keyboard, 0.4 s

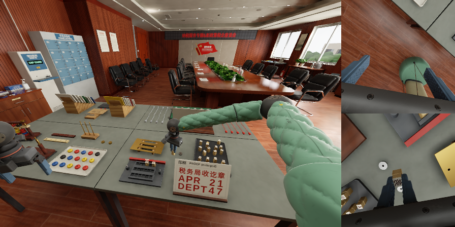R 22 622 599, 0 100 0, -84 0 54, 15. L -563 449 297, 0 100 0, 96 0 28, 110. Camera 742, 0 48 88, 100 0 0

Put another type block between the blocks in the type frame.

R> a73 f1 s22 e30 x15
